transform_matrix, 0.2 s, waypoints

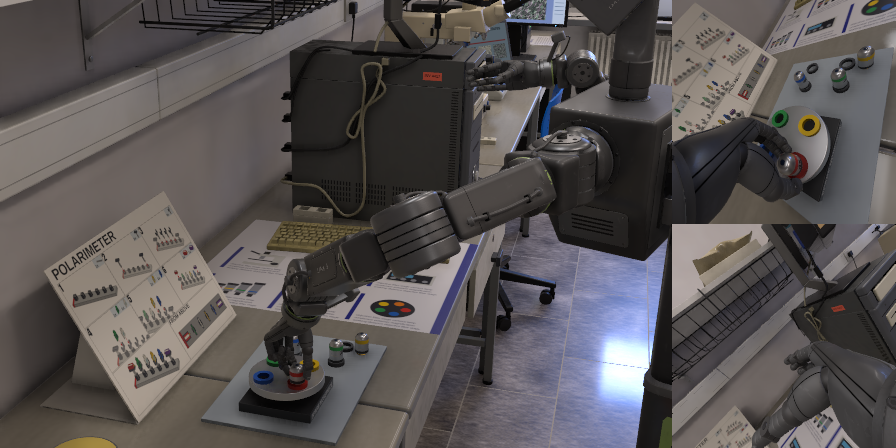R 442 -272 471, 48 86 -15, 87 -49 -6, 81, tips 13 -10 103, 18 89 104, 3 90 105, -11 90 102, -24 88 86. L 427 394 90, -20 4 -98, -95 25 20, 32, tips 12 -17 105, 20 -61 105, 6 -61 106, -8 -33 56, -18 -33 50. Base. Camera -402 1450 871, 54 -76 -36, -81 -58 0
right matrix: 0.131 0.867 0.480 0.442 0.104 -0.494 0.863 -0.272 0.986 -0.063 -0.155 0.471; gripper: 0.081; thumb: 0.013 -0.010 0.103; index: 0.018 0.089 0.104; middle: 0.003 0.090 0.105; ring: -0.011 0.090 0.102; little: -0.024 0.088 0.086
left matrix: -0.254 -0.947 -0.198 0.427 -0.967 0.250 0.045 0.394 0.007 0.203 -0.979 0.090; gripper: 0.032; thumb: 0.012 -0.017 0.105; index: 0.020 -0.061 0.105; middle: 0.006 -0.061 0.106; ring: -0.008 -0.033 0.056; little: -0.018 -0.033 0.050
base: 0.000 0.000 0.000

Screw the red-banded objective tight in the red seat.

right matrix: 0.130 0.867 0.480 0.442 0.103 -0.494 0.863 -0.272 0.986 -0.063 -0.154 0.471
left matrix: 0.355 -0.917 -0.180 0.429 -0.935 -0.347 -0.077 0.393 0.008 0.195 -0.981 0.091; ring: -0.008 -0.033 0.055; little: -0.018 -0.032 0.050
